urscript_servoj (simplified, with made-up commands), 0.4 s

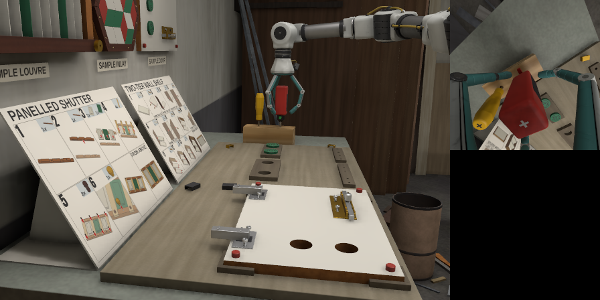R joints 70 107 -78 58 -80 85 47, 212 -833 124, 0 0 -100, 11 99 0, 64, tips 0 -39 189, 33 19 189, -33 19 189. Torso joints 376. Base. Camera 956 596 360, -33 -91 -23, -94 34 1
servoj([1.2159, 1.8705, -1.3615, 1.0094, -1.4011, 1.4917, 0.8259])
rq_move(162)
set_thumb([0.000, -0.039, 0.189])
set_index([0.033, 0.019, 0.189])
set_middle([-0.033, 0.019, 0.189])
set_torso([0.376])
set_base([0.000, 0.000, 0.0000])

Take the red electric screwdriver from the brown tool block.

servoj([1.2150, 1.8651, -1.4350, 1.0111, -1.3597, 1.4260, 0.8201])
set_thumb([0.000, -0.038, 0.189])
set_index([0.034, 0.019, 0.189])
